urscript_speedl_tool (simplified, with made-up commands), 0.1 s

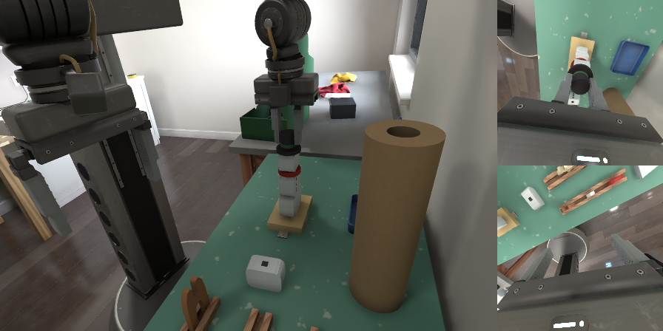R -186 171 275, 0 100 0, -58 0 -82, 110. L 57 220 512, 0 100 0, 91 0 -41, 30. Base. Camera 422, -5 48 88, 99 10 0

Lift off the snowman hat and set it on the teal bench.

right: speedl(in_tool([0.000, 0.000, 0.000, 0.00, 0.00, 0.00]), a=5)
right: rq_move(0)
left: speedl(in_tool([-0.002, 0.002, -0.008, 0.02, 0.04, -2.09]), a=5)
left: rq_move(252)
set_base([0.000, 0.000, 0.00])
